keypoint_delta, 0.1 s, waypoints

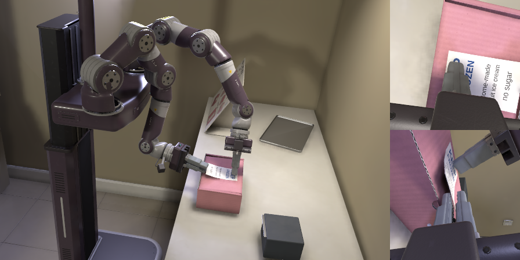R 93 770 1184, 93 16 -33, 16 -99 -2, 9. L 203 770 1169, -7 88 -47, -99 0 13, 0. Base. Camera 1667, 4 46 89, 100 -8 0

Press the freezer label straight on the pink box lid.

R500491417498506500500494500 L485495500500500500500500500 B500500500
